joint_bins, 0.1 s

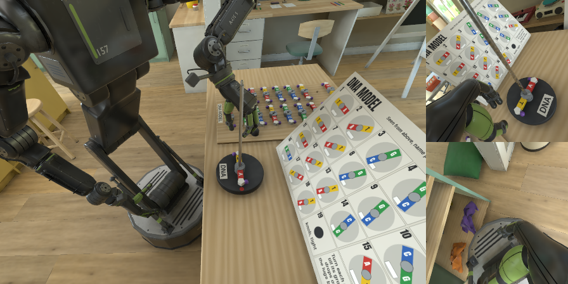R joints -34 18 -16 75 69 -20 39, 121 -144 545, 10 87 -48, 43 -47 -77, 96, tips 15 -12 123, 21 106 124, 4 106 125, -13 107 122, -28 104 102. L joints 95 29 -118 121 41 -69 110, 436 57 919, -1 -8 -100, -100 1 1, 30, tips 15 -24 124, 23 -69 125, 6 -69 125, -10 -40 66, -21 -39 60. Torso joints 461. Base. Camera 620 -331 1307, -41 57 -71, 85 52 -8

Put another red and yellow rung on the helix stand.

129 128 128 127 130 128 127 255 128 128 128 128 128 128 128 128 128 128 128 128 128 128 128 133 135 125 131 129 140 113 81 128 128 128 128 128 128 128 128 128 128 128 128 128 128 128 129 128 128 128
